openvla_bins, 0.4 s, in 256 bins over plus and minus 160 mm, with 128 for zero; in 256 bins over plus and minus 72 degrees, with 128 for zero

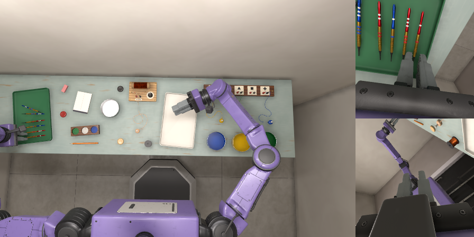R -8 -36 1014, -91 41 11, 34 54 77, 16. L -734 86 1105, 1 13 99, 13 98 -13, 13. Base. Camera 1169, 1 -13 -99

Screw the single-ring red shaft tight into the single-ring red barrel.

128 128 128 128 128 128 43 128 121 76 128 128 128 116 128 128 128
